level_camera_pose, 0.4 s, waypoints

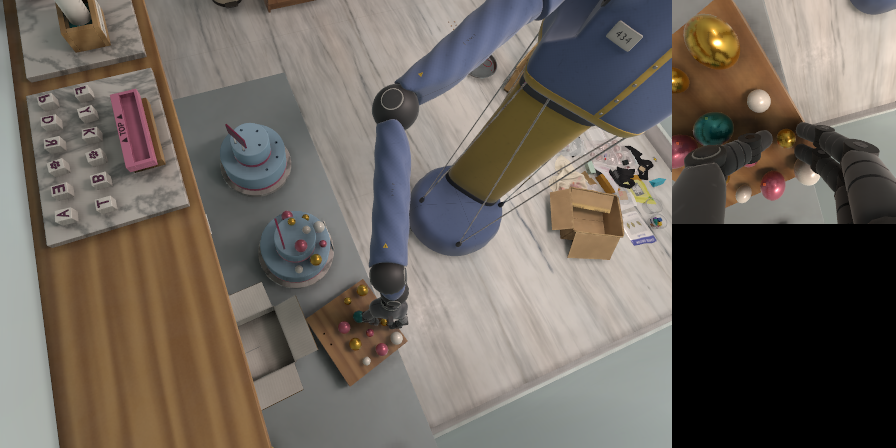R 244 1185 85, 8 97 -22, 100 -8 3, 29, tips 0 -27 176, 15 25 178, -15 25 178. Base. Camera 1262, 7 94 33, 100 -7 0
R561796271508597478600492503029t500500500i500500500m500500500 B500500500

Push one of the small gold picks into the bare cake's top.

R561796271508597478600492503016t500507500i500493500m500493500
